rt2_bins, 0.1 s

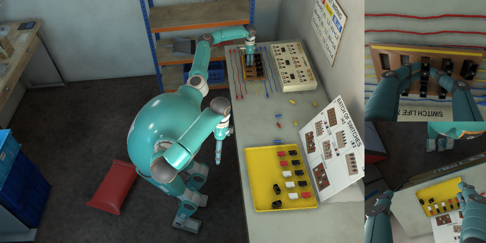R 320 -190 1153, 0 0 -100, 0 100 0, 126, tips 0 -75 146, 12 74 147, -12 74 147. L 291 733 874, 1 -2 -100, -25 97 -3, 14, tips 0 16 145, 12 -15 146, -12 -16 146. Base. Camera 513 -949 2188, -28 61 -74, 95 30 -12

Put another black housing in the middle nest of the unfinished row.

0 128 128 128 128 128 128 0 128 128 128 128 128 128 128 128 128 128 128 126 129 128 129 255 128 128 128 128 128 128 128 128 128 128 128 128
